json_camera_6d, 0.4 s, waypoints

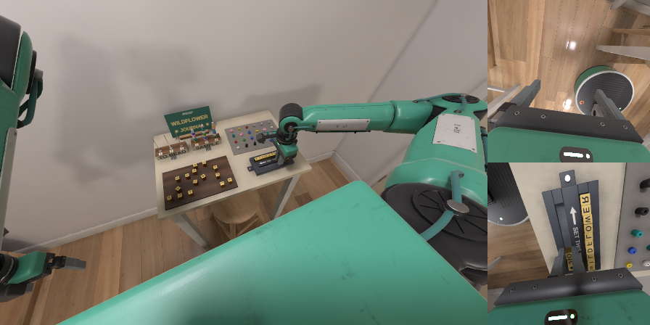R 146 -10 665, 1 59 80, -34 -75 56, 13. L -503 303 432, 0 60 80, 91 -33 25, 110. Base. Head -24 53. Camera 561, 0 -60 -80
{"right": {"position": [0.146, -0.010, 0.665], "rotation": [-0.939, 0.282, -0.196, -0.343, -0.753, 0.561], "gripper": 0.013}, "left": {"position": [-0.503, 0.303, 0.432], "rotation": [-0.412, -0.729, 0.546, 0.911, -0.330, 0.248], "gripper": 0.110}, "base": [0.000, 0.000, 0.000], "head": [-0.425, 0.926]}

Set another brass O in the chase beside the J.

{"right": {"position": [0.147, -0.010, 0.666], "rotation": [-0.939, 0.281, -0.197, -0.343, -0.753, 0.562], "gripper": 0.000}, "left": {"position": [-0.503, 0.303, 0.432], "rotation": [-0.412, -0.730, 0.546, 0.911, -0.330, 0.247], "gripper": 0.110}, "base": [0.000, 0.000, 0.000], "head": [-0.424, 0.926]}
